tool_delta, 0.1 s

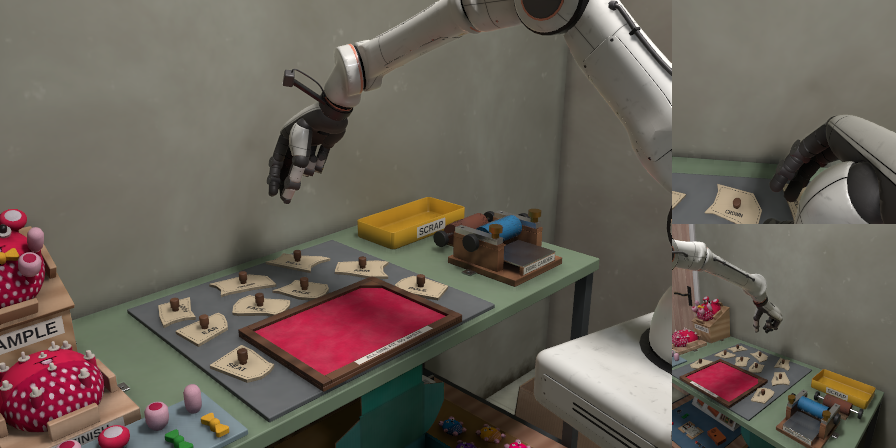R -119 399 1307, -33 92 -21, -36 9 93, 31, tips 21 41 177, 33 92 178, 9 93 178, -14 57 94, -30 55 85. Camera 1416, -1 34 94, 100 4 0

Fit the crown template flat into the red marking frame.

R511519550497501487501t500500500m500500500r500500500l500500501
